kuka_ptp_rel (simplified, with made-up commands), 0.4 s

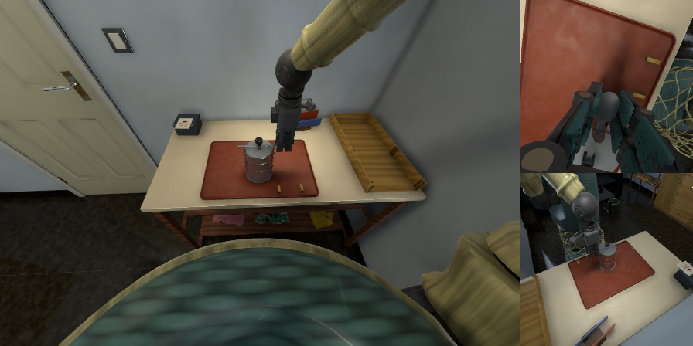R joints 158 12 23 125 -29 -43 131, 568 -105 162, 0 0 -100, -100 1 0, 23. Torso joints 400. Base. Camera 126 -4 560, 63 -3 -78, -5 -100 0

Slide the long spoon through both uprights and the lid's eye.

PTP_REL {A1 0.10, A2 -0.31, A3 -0.04, A4 0.25, A5 -0.20, A6 0.71, A7 0.19}
GRIP(43.8)
